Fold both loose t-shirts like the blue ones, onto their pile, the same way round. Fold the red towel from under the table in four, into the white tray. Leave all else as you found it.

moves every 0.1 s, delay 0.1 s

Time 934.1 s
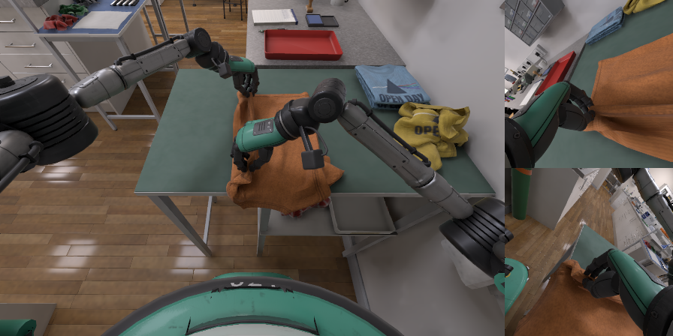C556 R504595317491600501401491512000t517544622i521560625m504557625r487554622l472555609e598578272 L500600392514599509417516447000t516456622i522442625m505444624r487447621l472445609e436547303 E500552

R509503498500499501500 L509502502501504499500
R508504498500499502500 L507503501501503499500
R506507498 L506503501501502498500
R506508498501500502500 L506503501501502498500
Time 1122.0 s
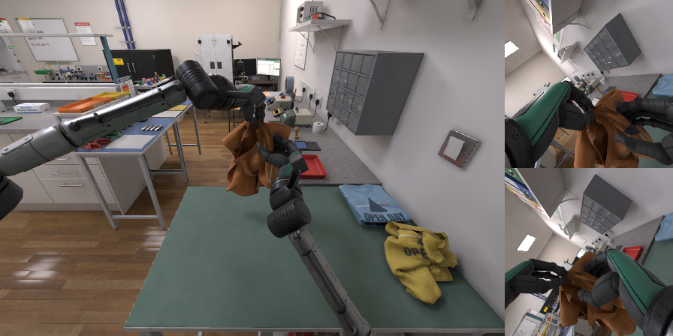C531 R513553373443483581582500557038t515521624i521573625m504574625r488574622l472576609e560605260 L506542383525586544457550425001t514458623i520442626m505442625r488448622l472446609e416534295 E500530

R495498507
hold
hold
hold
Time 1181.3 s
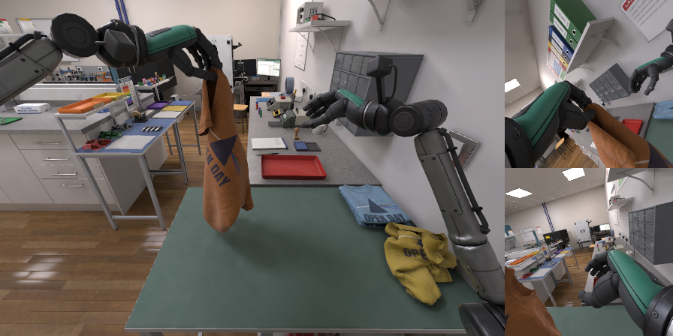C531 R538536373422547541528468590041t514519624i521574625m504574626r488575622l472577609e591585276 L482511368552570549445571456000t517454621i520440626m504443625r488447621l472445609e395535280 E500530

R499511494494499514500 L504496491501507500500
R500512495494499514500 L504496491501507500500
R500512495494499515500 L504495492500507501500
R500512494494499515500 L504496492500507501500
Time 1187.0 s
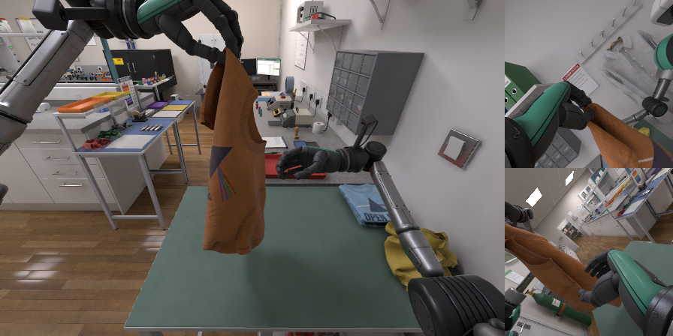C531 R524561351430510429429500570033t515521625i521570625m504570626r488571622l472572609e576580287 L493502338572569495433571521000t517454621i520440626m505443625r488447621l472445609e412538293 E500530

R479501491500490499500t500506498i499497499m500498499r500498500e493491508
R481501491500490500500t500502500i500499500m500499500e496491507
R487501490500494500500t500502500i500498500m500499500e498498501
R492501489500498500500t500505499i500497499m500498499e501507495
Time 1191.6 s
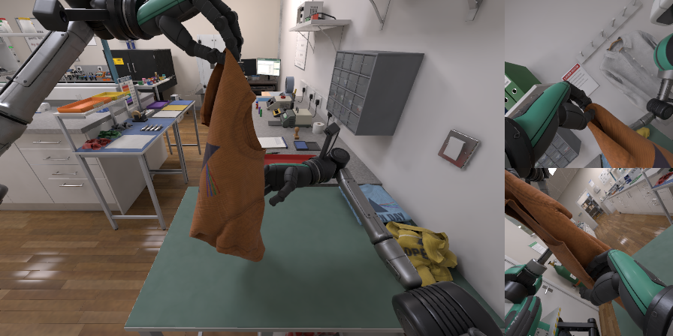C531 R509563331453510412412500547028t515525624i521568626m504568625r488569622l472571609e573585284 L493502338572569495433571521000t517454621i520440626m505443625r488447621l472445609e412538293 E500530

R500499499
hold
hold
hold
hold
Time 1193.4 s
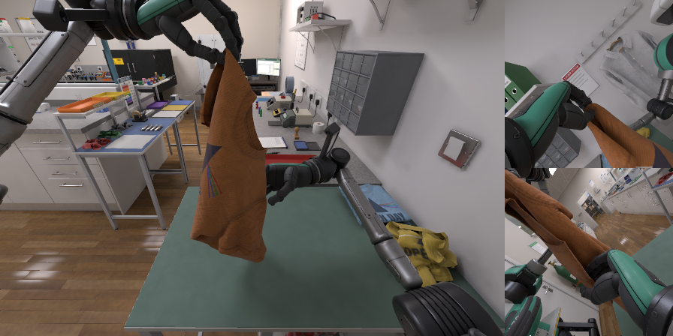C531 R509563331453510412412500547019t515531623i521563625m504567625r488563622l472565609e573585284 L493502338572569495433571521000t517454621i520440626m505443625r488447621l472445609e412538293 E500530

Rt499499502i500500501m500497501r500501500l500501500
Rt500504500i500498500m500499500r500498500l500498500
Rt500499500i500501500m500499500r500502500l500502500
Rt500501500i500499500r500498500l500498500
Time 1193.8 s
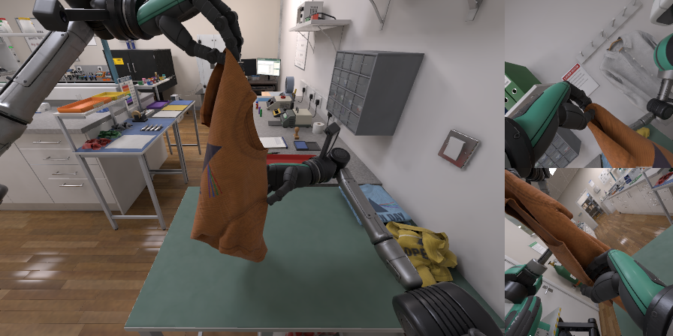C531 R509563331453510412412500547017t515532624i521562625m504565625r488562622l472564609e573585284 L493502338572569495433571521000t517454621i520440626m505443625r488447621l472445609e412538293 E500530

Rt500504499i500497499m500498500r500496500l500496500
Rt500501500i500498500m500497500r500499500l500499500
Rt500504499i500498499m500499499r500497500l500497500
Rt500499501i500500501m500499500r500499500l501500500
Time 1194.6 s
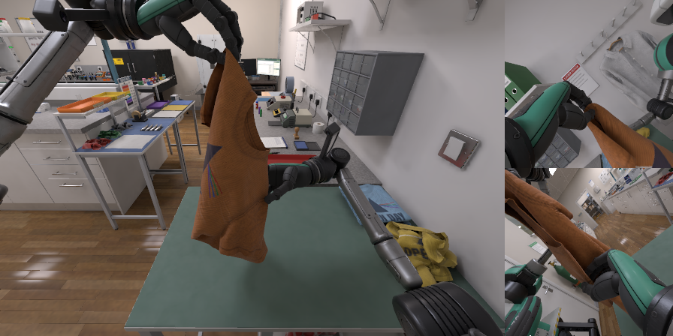C531 R509563331453510412412500547005t516539622i521557624m504561624r488557622l472559609e573585284 L493502338572569495433571521000t517454621i520440626m505443625r488447621l472445609e412538293 E500530

Rt502518492
Rt502518492i500489496m500496499r500499500l500499500
Ri500487496m500495499r500498500l500498500
Rt503518492i499486495
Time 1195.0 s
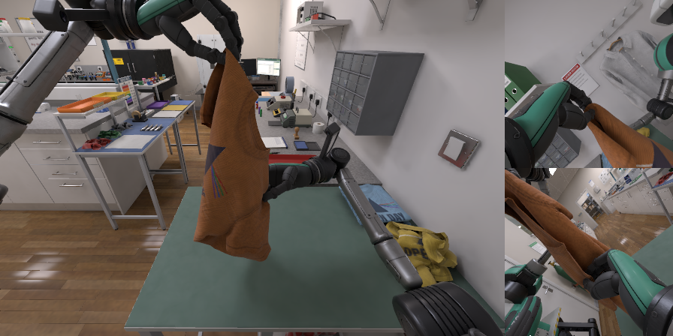C531 R509563331453510412412500547000t516544621i521557625m504557624r488555622l472558609e573585284 L493502338572569495433571521000t517454621i520440626m505443625r488447621l472445609e412538293 E500530

Rm501495498r500498500l500498500
Rt503519491i499485494m501495498r500498500l500498500
Rl500498500
hold
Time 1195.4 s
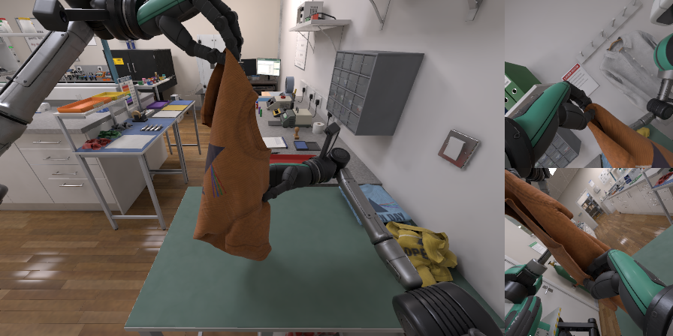C531 R509563331453510412412500547000t515544621i522557625m504556624r488553622l472555609e573585284 L493502338572569495433571521000t517454621i520440626m505443625r488447621l472445609e412538293 E500530

hold
hold
Rm500494498
hold
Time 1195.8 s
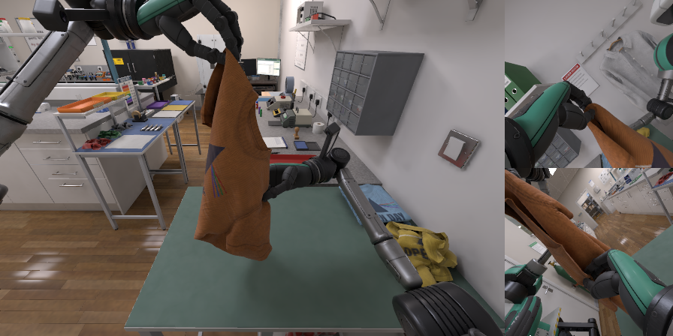C531 R509563331453510412412500547000t516544621i522557625m504556624r488552622l472554609e573585284 L493502338572569495433571521000t517454621i520440626m505443625r488447621l472445609e412538293 E500530

Rr500499500
Rt502519491i497484494l500499500
hold
Rt503520491i498484494
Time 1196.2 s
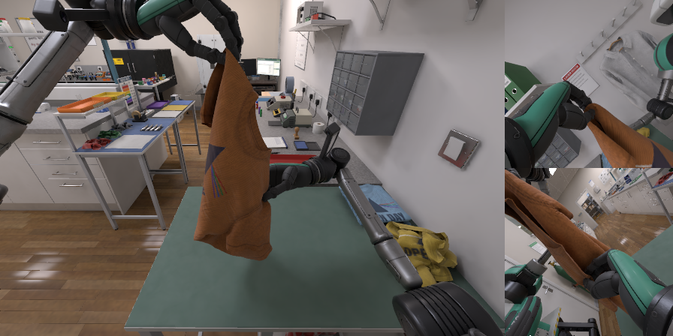C531 R509563331453510412412500547000t514544621i520557625m504554624r488551622l472553609e573585284 L493502338572569495433571521000t517454621i520440626m505443625r488447621l472445609e412538293 E500530

hold
Rr500499500
Ri500483493m501494497l500499500
Rt504520490
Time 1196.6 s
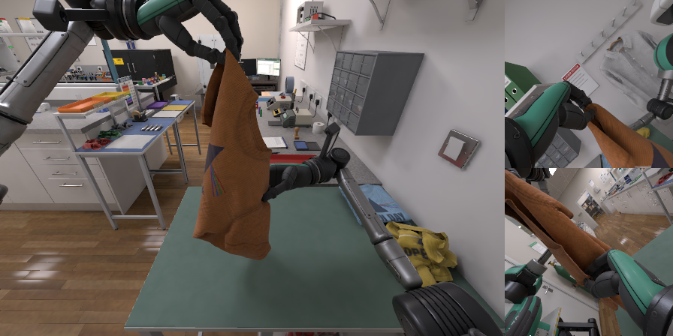C531 R509563331453510412412500547000t515545622i521557626m504555625r488551622l472553609e573585284 L493502338572569495433571521000t517454621i520440626m505443625r488447621l472445609e412538293 E500530

hold
hold
hold
hold
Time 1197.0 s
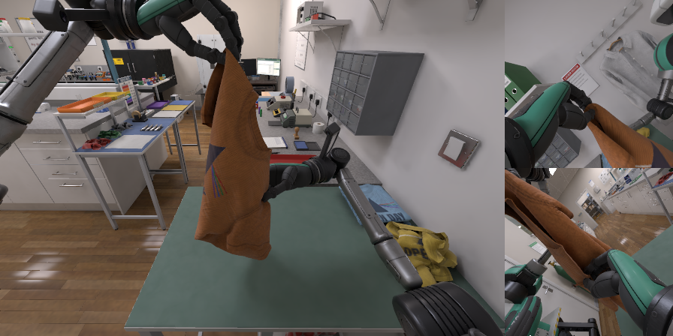C531 R509563331453510412412500547000t515545622i523557626m505555625r488550622l472552609e573585284 L493502338572569495433571521000t517454621i520440626m505443625r488447621l472445609e412538293 E500530

hold
hold
R504497503500506500500 L498501502500497500500
R507495506501513499500 L497502504500494500500
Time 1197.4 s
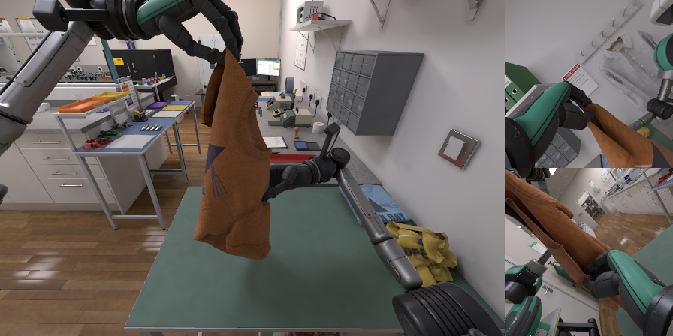C531 R510563331452510413412500548000t515545622i523557626m505555625r488550622l472552609e573585284 L493502338572569496433571521000t517454621i520440626m505443625r488447621l472445609e412538293 E500530

R509494506501515499500 L497503504500493500500
R509494506501515499500 L497503503499493500500
R508495507501516499500 L497503504499492500500
R508495507501516499500 L497503505500492499500
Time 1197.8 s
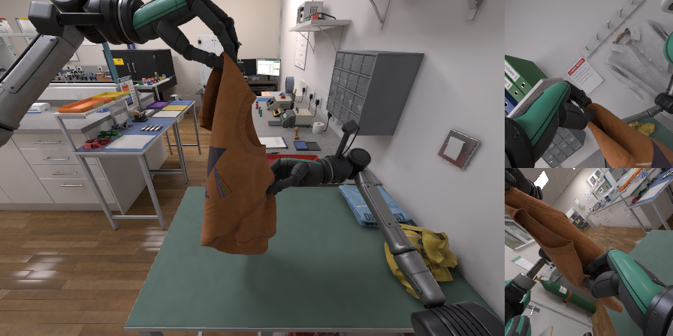C531 R512561334434512426425501567000t515545622i523557626m505555625r488550622l472552609e578589279 L492504341572569503431571513000t517454621i520440626m505443625r488447621l472445609e409540291 E500530

R508494506501515499500 L496503505499493499500e489501492
R507494506501515499500 L496503504499493500500
R507494506501515499500 L497502504500493500500
R508494506500515499500 L497503504500492500500
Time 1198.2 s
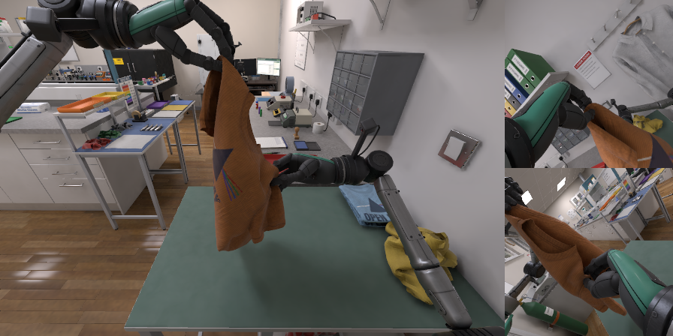C531 R516558338417515446445501584000t515545622i523557626m505555625r488550622l472552609e584593271 L490505344572569511430572503000t517454621i520440626m505443625r488447621l472445609e403541287 E500530

R508494506500515499500 L497503504499492500500
R507494506501515499500 L497503505499493499500
R507495506501516499500 L497503505500493499500
R506495507501515499500 L496503505500492500500
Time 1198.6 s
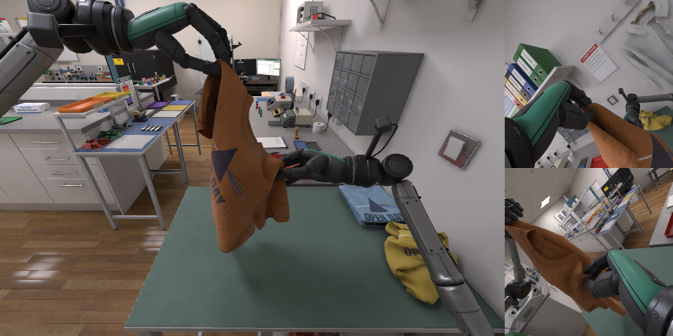C531 R518556342408516464464501593000t515545622i523557626m505555625r488550622l472552609e587594267 L489507346571568518431572496000t517454621i520440626m505443625r488447621l472445609e401541285 E500530

R507491508504513496500 L496503506499492500500
R508488509506511493500 L496503508499493500500
R508487510507510491500 L496503509499493500500
R508487510507510491500 L496503509499492500500
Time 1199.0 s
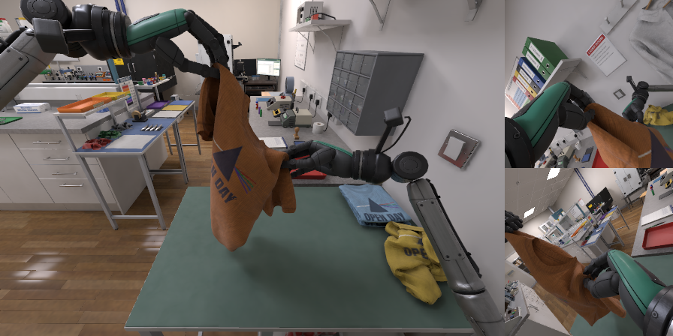C531 R522552347405527485484495599000t515545622i523557626m505555625r488550622l472552609e592593265 L487508350568569526432572486000t517454621i520440626m505443625r488447621l472445609e397541282 E500530

R508488510507510491500 L496503509500492500500
R507487509507510491500 L496503508500493499500
R507488509507510491500 L495502508499493499500
R507488510507510491500 L495503509499492500500
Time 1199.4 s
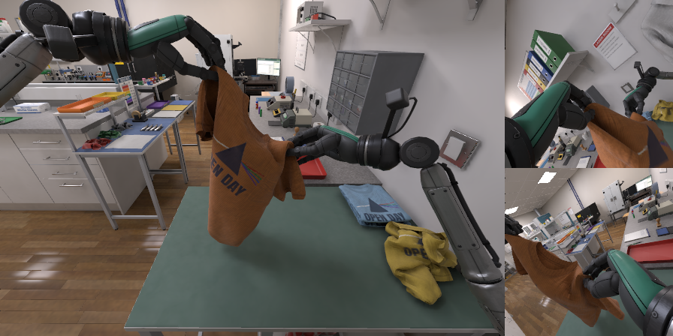C531 R525547352409540503497486599000t515545622i523557626m505555625r488550622l472552609e596588268 L485510354565568533435573478000t517454621i520440626m505443625r488447621l472445609e395541280 E500530

R507488510507510491500 L496503509500492500500
R507487510507510491500 L496503509500492500500e495494495
R506488510507510491500 L496503509499492500500
R507488510507510491500 L496503509499492500500
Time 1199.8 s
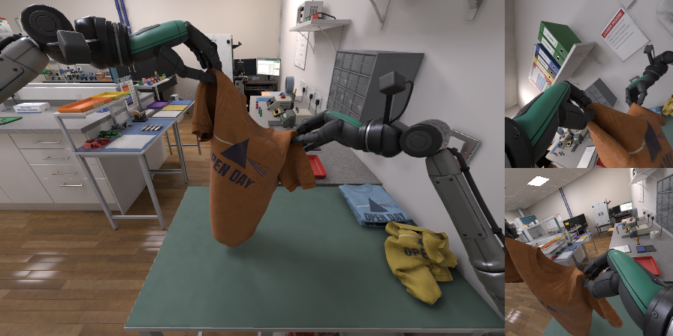C531 R528543357416550519508477597000t515545622i523557626m505555625r488550622l472552609e598585270 L483511358561569539438572470000t517454621i520440626m505443625r488447621l472445609e394540278 E500530

R507488510507510491500 L496503509499492500500
R506488510507510491500 L496504509499493500500
R506489510507510491500 L496503509500493499500
R506488510507510491500 L496503509500492500500
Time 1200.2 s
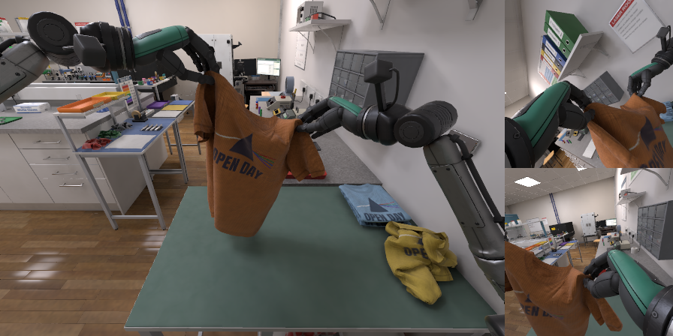C531 R531538362427558537519465592000t515545622i523557626m505555625r488550622l472552609e598581274 L481513362557569544442572462000t517454621i520440626m505443625r488447621l472445609e393538277 E500530

R505488510507506489500 L496502510500492500500
R504487510507502488500 L497502511499491500500
R504487511507500487500 L498502511499491500500
R504487512506500487500 L498502511500491500500
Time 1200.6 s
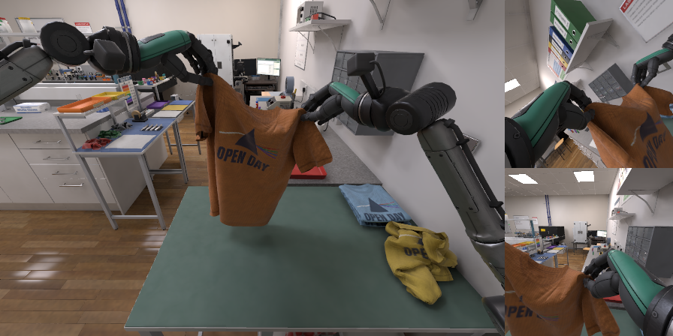C531 R534533367441564549518452586000t515545622i523557626m505555625r488550622l472552609e599577278 L479514367551570550447572454000t517454621i520440626m505443625r488447621l472445609e392536276 E500530

R504487512506501487500 L497502512499491500500
R504487511506500487500 L497502511499491499500e502492502
R504487511506500487500 L497502511500491499500e502494502
R504487511506500487500 L497501511500491500500e503496503
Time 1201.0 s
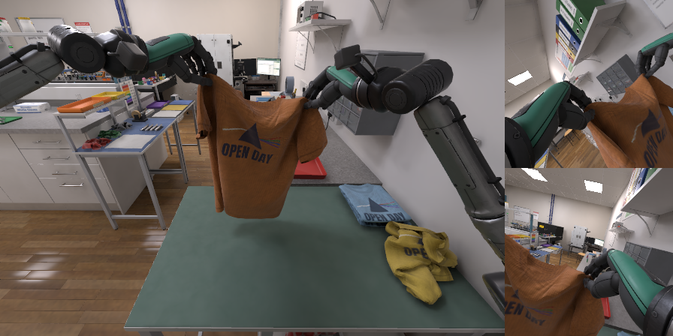C532 R536527372454570555508442581000t515545622i523557626m505555625r488550622l472552609e599570283 L478515372545570556455572447000t517454621i520440626m505443625r488447621l472445609e393534277 E500530

R504487511506500488500 L498502511499492500500e503496503
R504487511507500488500 L498501511499492500500
R503489511507500487500 L498503512499491500500
R503487511506501487500 L498502512500491500500
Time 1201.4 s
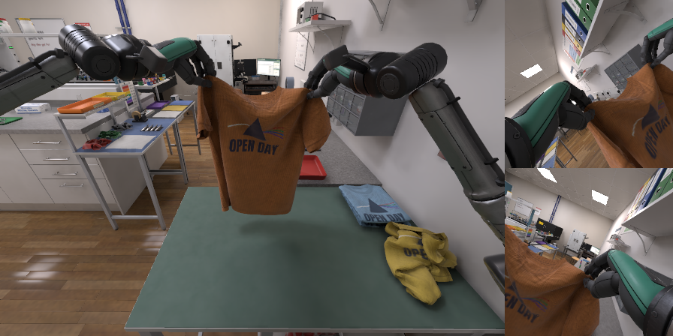C531 R538523378468572562496434575000t515545622i523557626m505555625r488550622l472552609e599564286 L477517378537570560462571441000t517454621i520440626m505443625r488447621l472445609e394533278 E500530

R503487511506500487500 L498502512500491500500
R503489510506500488500 L497501511499492500500
R503492506504500493500 L498500506500495500500
hold
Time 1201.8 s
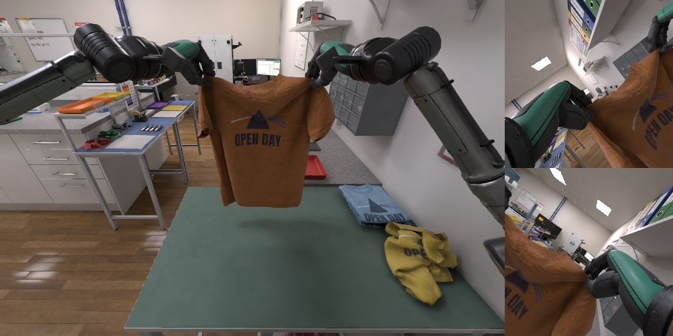C531 R540518383482571568483430569000t515545622i523557626m505555625r488550622l472552609e598558288 L475517383530571564469570436000t517454621i520440626m505443625r488447621l472445609e397533281 E500530

hold
hold
hold
L500500500
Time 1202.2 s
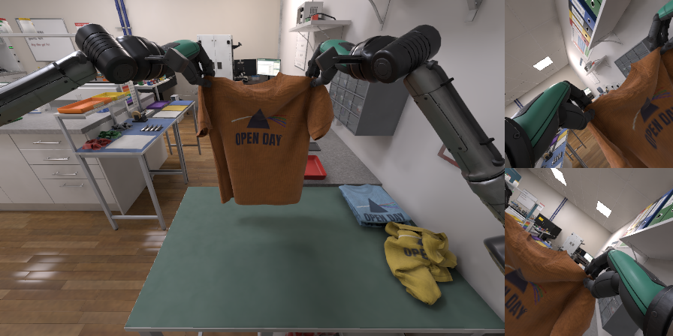C531 R540517383482571568483429569000t515545622i523557626m505555625r488550622l472552609e598558289 L475517383530571564470571436000t517454621i520440626m505443625r488447621l472445609e397533282 E500530

hold
hold
hold
hold
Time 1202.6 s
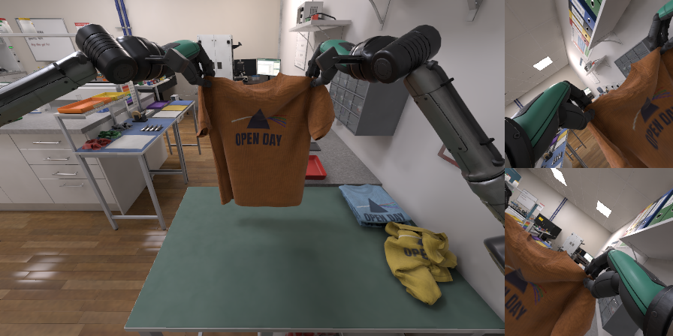C531 R540517383482571568483429569000t515545622i523557626m505555625r488550622l472552609e598558289 L475518383530571564470571436000t517454621i520440626m505443625r488447621l472445609e397533282 E500530

hold
hold
hold
hold
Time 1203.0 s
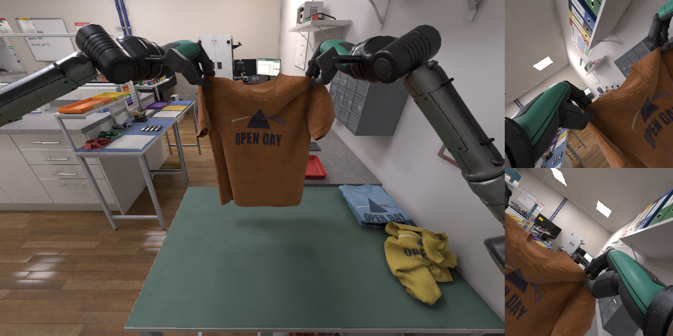C531 R540517383482571568483429569000t515545622i523557626m505555625r488550622l472552609e598558289 L475518383530571564470571436000t517454621i520440626m505443625r488447621l472445609e397533282 E500530

hold
hold
hold
hold
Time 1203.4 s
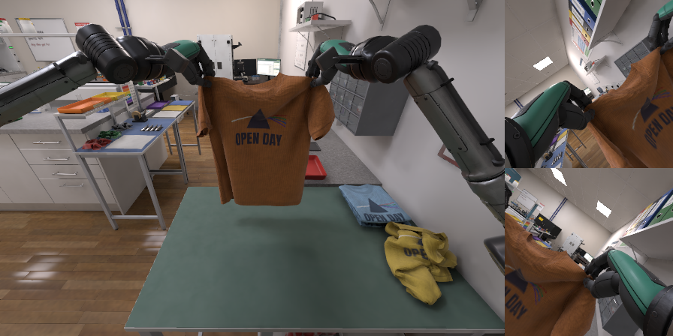C531 R540517383482571568483429569000t515545622i523557626m505555625r488550622l472552609e598558289 L475517383530571564470571436000t517454621i520440626m505443625r488447621l472445609e397533282 E500530

hold
hold
hold
hold
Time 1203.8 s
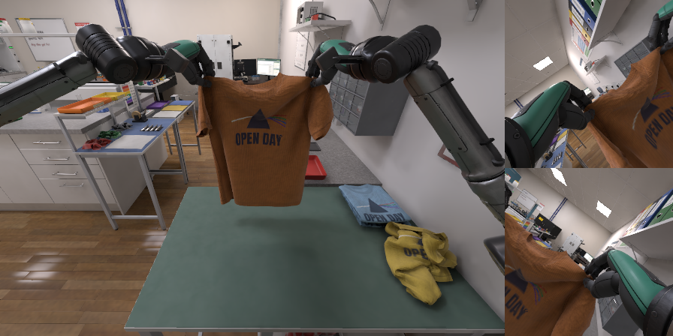C531 R540517383482571568483429569000t515545622i523557626m505555625r488550622l472552609e598558289 L475518383530571564470571436000t517454621i520440626m505443625r488447621l472445609e397533282 E500530

hold
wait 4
R500501506 L499501506499505498500
R501502513 L498502513499509497500
R501502517 L497503517500511496500
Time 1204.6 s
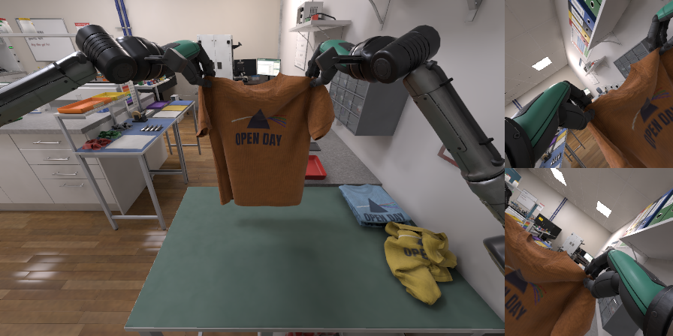C531 R540518384482571568483429569000t515545622i523557626m505555625r488550622l472552609e598558289 L475518384532571563469571437000t517454621i520440626m505443625r488447621l472445609e397533282 E500530

R501502517 L497503518501511496500
R500502516 L497502517501511496500
R501502515 L497501516500511496500
R501502515 L498501516500511496500
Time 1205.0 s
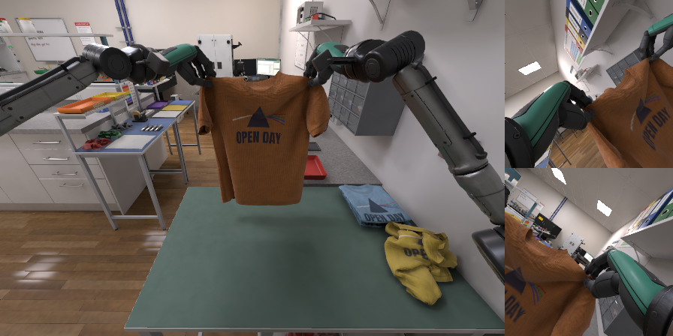C531 R541519391482571568483430569000t515545622i523557626m505555625r488550622l472552609e595557291 L474519391546568557463573442000t517454621i520440626m505443625r488447621l472445609e401535285 E500530

R502502515 L498502516501512496500
R502502515 L498502517501512496500
R501501514 L498502516501510496500
R500501509 L499501509501506497500
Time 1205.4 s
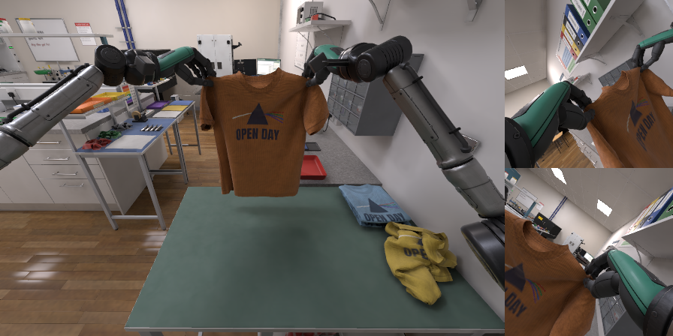C531 R541520398482571568483430569000t515545622i523557626m505555625r488550622l472552609e592555293 L474520398559565548458575449000t517454621i520440626m505443625r488447621l472445609e410540292 E500530

R500500502
hold
hold
hold
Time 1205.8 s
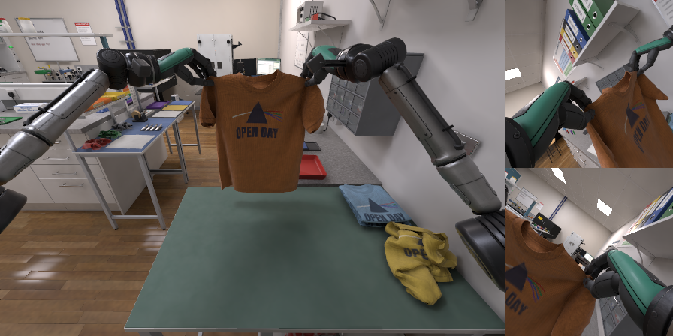C531 R541520400482571568483429569000t515545622i523557626m505555625r488550622l472552609e591555294 L473520400564563545457577452000t517454621i520440626m505443625r488447621l472445609e415541294 E500530

hold
hold
hold
hold
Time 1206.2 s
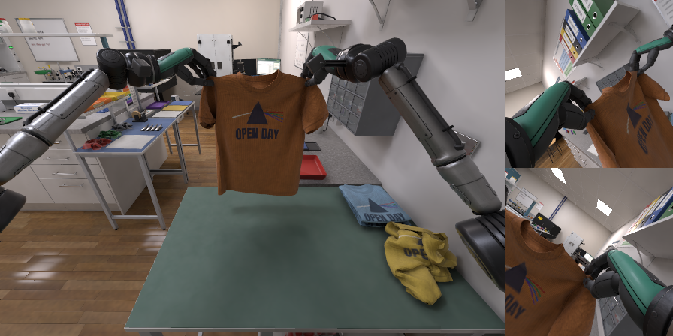C531 R541520400482571568483429569000t515545622i523557626m505555625r488550622l472552609e591555294 L473520400563563545457577452000t517454621i520440626m505443625r488447621l472445609e415541294 E500530

hold
hold
hold
L500500500
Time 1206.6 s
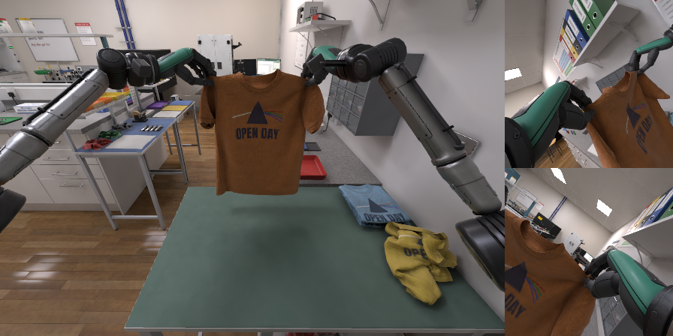C531 R541520400482571568483429569000t515545622i523557626m505555625r488550622l472552609e591555294 L473520400563563545457577452000t517454621i520440626m505443625r488447621l472445609e415541294 E500530

hold
hold
hold
hold
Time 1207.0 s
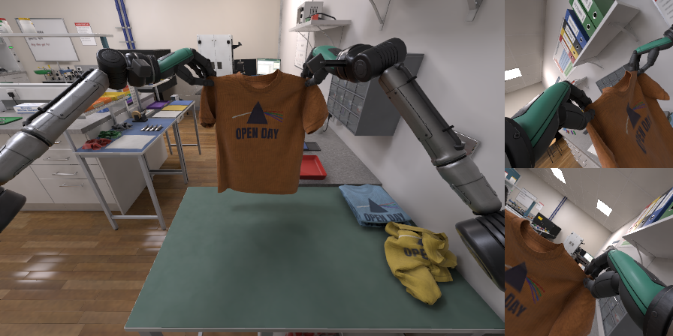C531 R541520400482571568483429569000t515545622i523557626m505555625r488550622l472552609e591555294 L473520400563563545457577452000t517454621i520440626m505443625r488447621l472445609e415541294 E500530

hold
hold
hold
hold
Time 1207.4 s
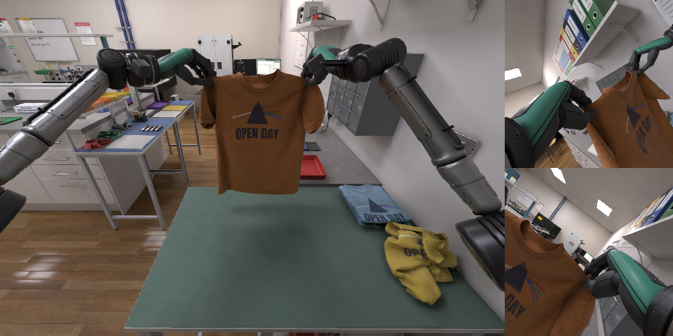C531 R541520400482571568483429569000t515545622i523557626m505555625r488550622l472552609e591555294 L473520400563563545457577452000t517454621i520440626m505443625r488447621l472445609e415541294 E500530

hold
hold
hold
hold
